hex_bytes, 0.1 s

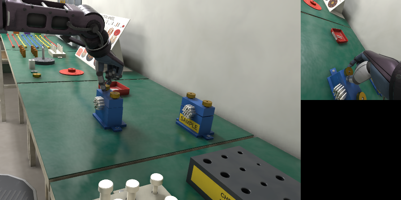R -106 216 719, 0 100 0, 49 0 87, 9, tips 5 24 104, 16 54 105, 5 37 58, -8 34 52, -18 34 47. Base. Camera 312, 4 32 95, 99 -11 0

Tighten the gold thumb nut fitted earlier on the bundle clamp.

800800800800800800D288027DF8017FE821801800800800800800800800800800800800800
